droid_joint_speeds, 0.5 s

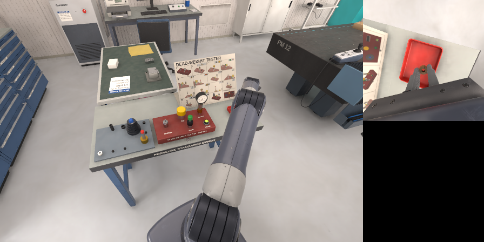R joints 52 78 27 0 59 -164, 508 -574 853, 17 -21 -96, -92 -37 -8, 21. Torso joints 526. Camera 12 114 1552, 60 -32 -73, -47 -88 0

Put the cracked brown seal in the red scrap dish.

[-0.02, 0.04, 0.01, -0.01, -0.05, 0.03, 1.00, 0.000]
